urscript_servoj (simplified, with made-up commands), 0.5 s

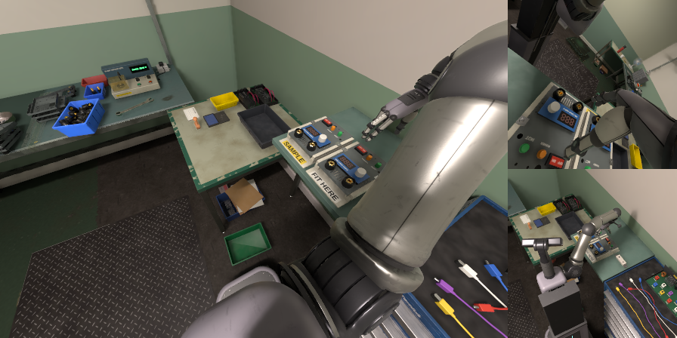R joints 158 34 -63 67 26 -106 -147, 278 -510 182, 0 0 -100, 22 98 0, 81, tips 13 -10 104, 20 89 104, 5 90 105, -8 34 56. Torso joints 803. Base. Head -26 54. Camera 116 -35 506, 53 -25 -81, -44 -90 0
servoj([2.7502, 0.5895, -1.1014, 1.1625, 0.4578, -1.8421, -2.5675])
rq_move(0)
set_thumb([0.013, -0.010, 0.104])
set_index([0.020, 0.089, 0.104])
set_middle([0.005, 0.090, 0.105])
set_ring([-0.008, 0.034, 0.056])
set_torso([0.803])
set_base([0.000, 0.000, 0.0000])
set_head([-0.4525, 0.9439])

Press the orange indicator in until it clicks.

halt
